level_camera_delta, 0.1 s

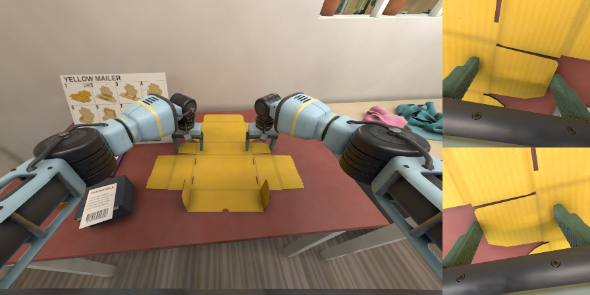R 170 475 459, 3 100 0, -100 3 0, 96. L -142 474 460, -5 100 0, -100 -5 -1, 96. Base. Head 0 46. Camera 492, 0 72 69, 100 0 0

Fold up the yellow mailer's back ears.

R491489499500500497499 L509492499500500503499 B500500500 E499500
